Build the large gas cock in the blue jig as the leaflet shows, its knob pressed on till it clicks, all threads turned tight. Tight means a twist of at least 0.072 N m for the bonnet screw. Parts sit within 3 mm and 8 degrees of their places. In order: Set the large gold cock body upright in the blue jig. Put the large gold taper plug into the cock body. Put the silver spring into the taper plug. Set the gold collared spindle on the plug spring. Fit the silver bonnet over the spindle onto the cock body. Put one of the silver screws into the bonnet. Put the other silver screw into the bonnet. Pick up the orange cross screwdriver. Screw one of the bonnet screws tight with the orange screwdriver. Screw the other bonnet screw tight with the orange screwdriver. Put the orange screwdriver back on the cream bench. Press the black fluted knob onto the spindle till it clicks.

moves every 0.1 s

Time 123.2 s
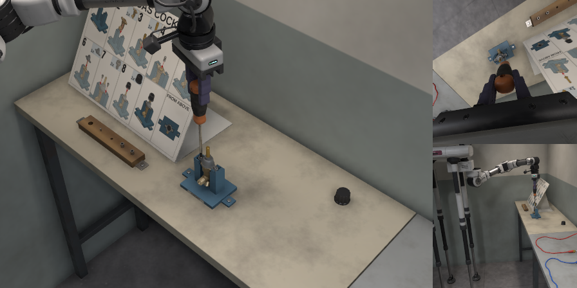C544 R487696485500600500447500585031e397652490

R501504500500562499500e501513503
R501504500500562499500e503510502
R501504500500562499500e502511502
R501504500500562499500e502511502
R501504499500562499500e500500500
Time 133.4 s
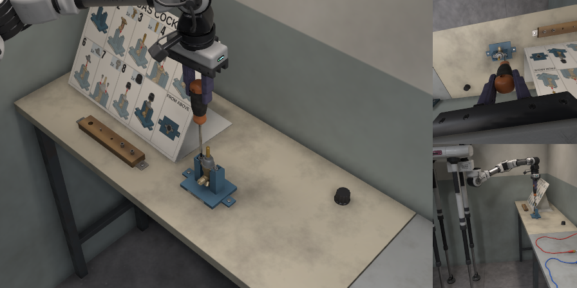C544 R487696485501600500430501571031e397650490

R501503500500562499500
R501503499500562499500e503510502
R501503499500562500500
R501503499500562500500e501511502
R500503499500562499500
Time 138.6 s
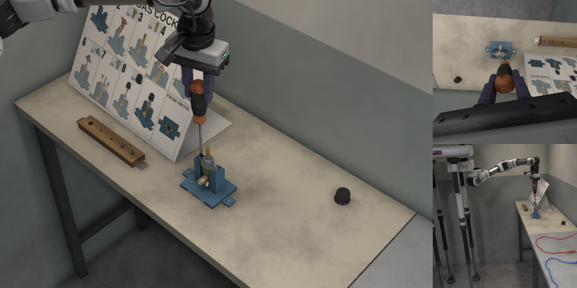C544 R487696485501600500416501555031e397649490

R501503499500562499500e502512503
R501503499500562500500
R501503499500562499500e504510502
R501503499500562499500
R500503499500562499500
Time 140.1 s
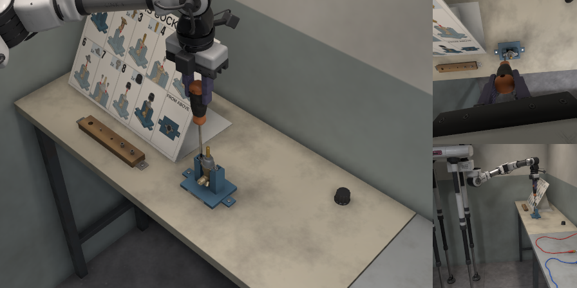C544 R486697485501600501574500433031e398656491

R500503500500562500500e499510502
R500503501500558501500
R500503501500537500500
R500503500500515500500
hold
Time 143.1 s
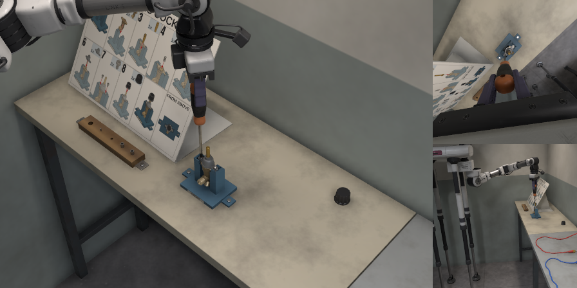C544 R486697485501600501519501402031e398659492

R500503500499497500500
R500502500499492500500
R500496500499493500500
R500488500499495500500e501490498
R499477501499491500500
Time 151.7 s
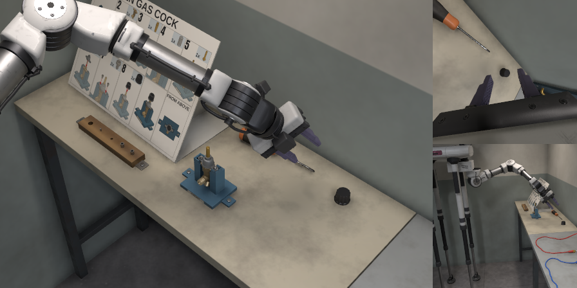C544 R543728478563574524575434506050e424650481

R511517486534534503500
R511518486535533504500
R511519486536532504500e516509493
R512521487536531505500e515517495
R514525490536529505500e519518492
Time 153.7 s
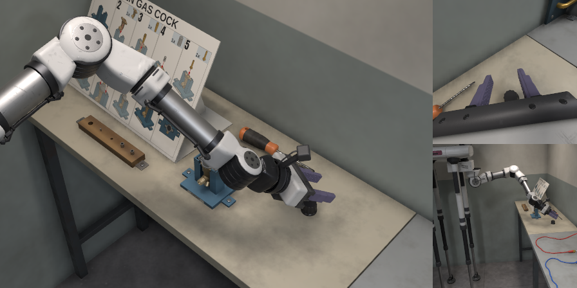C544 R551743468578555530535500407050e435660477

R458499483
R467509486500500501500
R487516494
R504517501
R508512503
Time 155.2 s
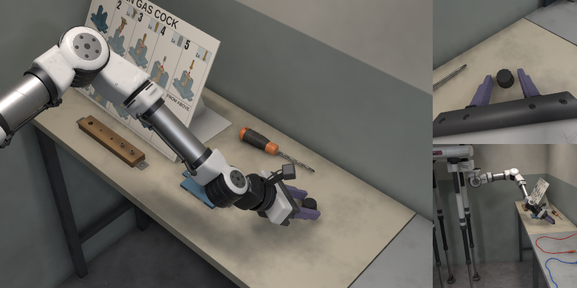C544 R546755466578556529535499406050e434668478

R502502501
hold
R500500500500500500460
R500500500500500500460
R500500500500500500460
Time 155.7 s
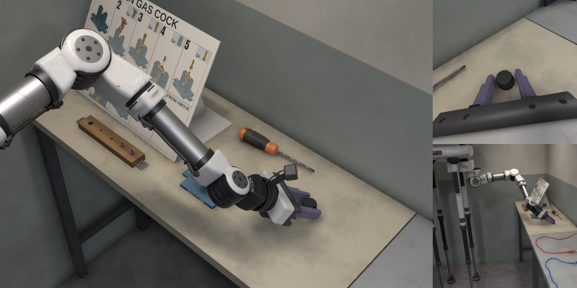C544 R547755466578556529535499406035e434669478

R500500500500500500460
hold
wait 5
R499484500500499500500
R496468501500498500500
R483456506500495500500
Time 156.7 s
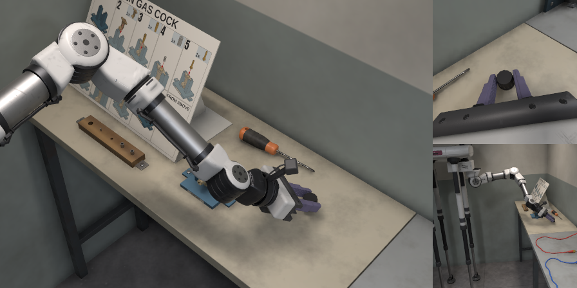C544 R546749466577556530537499407033e433664478

R469453511500492500500e472463510
R459453514500489500500e463470514
R453457515500488501500e457478516
R451460515500488501500e453487517
R450462516500488500500e450496517
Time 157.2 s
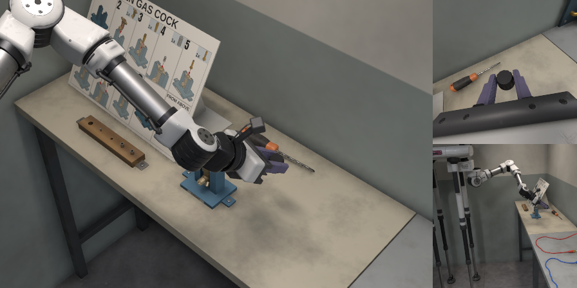C544 R525726473570557543553499415033e414649485

R448467517500488500500e450498514
R448475516500489500500e452502511
R458491513501492499500e461512510
R472506509e474516508
R486510505500498500500e487512505
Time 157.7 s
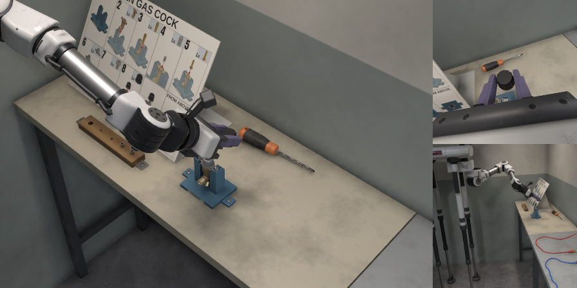C544 R502717480563556554565499424033e392652491

R494506502e495504502
hold
R499500501
hold
R500500500
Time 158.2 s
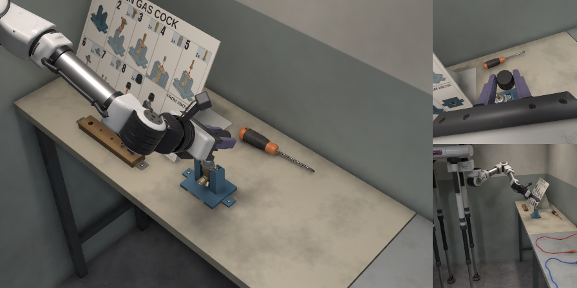C544 R501718480562556554566499425033e391653492

hold
hold
R492502502
R484503505
R482505506501500500500
R485506505
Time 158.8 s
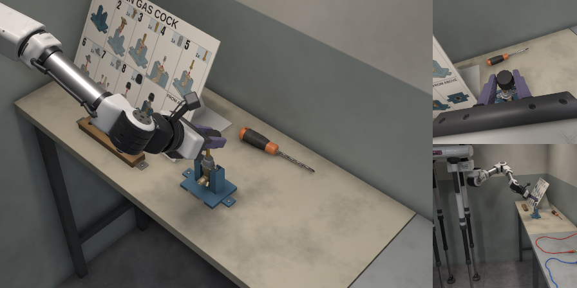C544 R495720482562556555566500425033e386653492

R489508503
R494507502
R498508500
R499510500
R500511500
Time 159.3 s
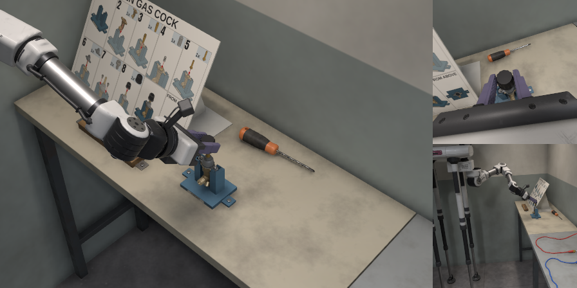C544 R492725483562556555566500425033e384656492

R500510500
R500506500
hold
hold
R500503500
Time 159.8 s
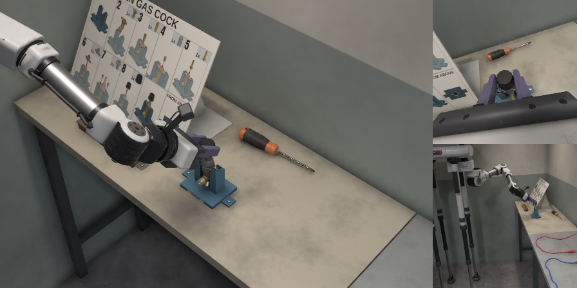C544 R492726483563556555566500425033e384658493

R500505500
R500507500
R500508500
R500508499
hold
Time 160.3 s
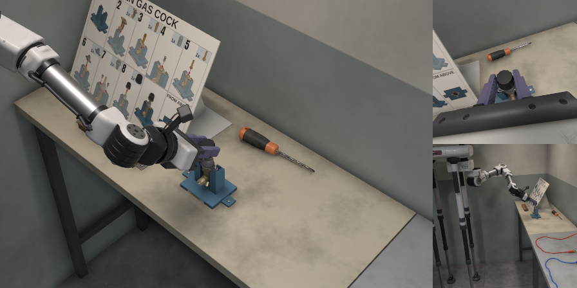C544 R492727483563554556566501425033e384659493

R500505500
R500501500
R500499500
R500497499
hold
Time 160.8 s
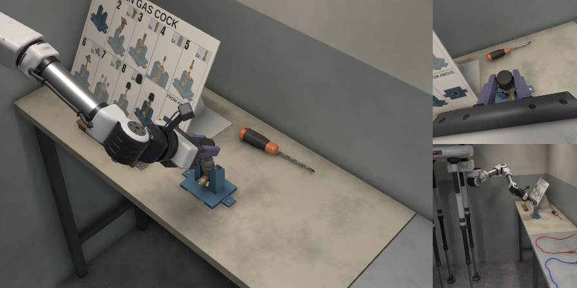C544 R492726483562556555566500425033e384658493

hold
R501501500
R500503500
hold
hold
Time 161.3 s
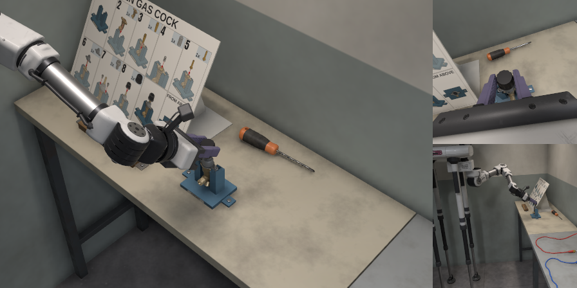C544 R492727483562556555566500425033e384659493

hold
hold
R500501500500500500514
hold
hold
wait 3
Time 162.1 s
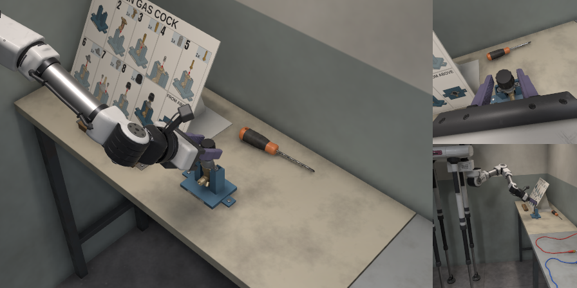C544 R492727483562556555566500425047e384659493

R499498499
R493490494
R486481488
R481474484
R480469482
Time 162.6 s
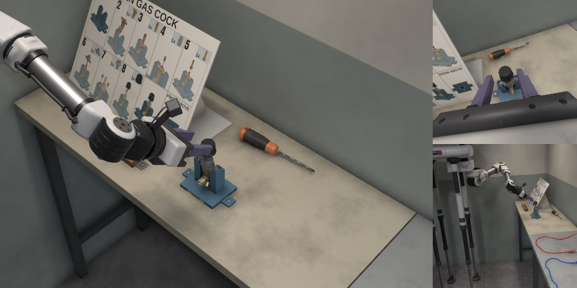C544 R486718478563555555566500425047e380653492

R480463482e479481494
R480460482e477487494
R484467486e480488495
R492482493e490493497
Re497497499
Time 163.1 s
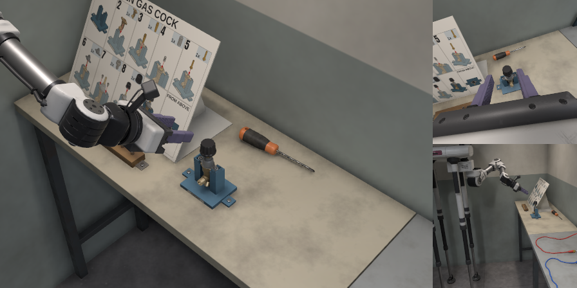C544 R479704471562556555566500425047e371646489

hold
hold
R500499500
hold
hold
hold
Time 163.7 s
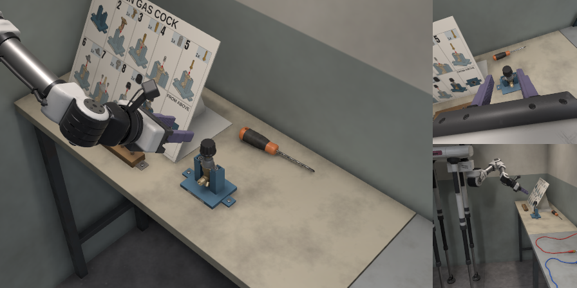C544 R479704471562556555566500425047e371646489

hold
hold
hold
hold
hold
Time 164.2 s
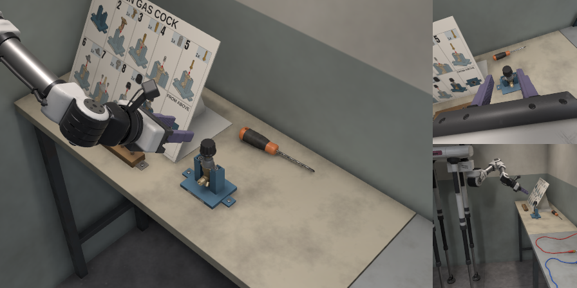C544 R479704471562556555566500425047e371646489

done
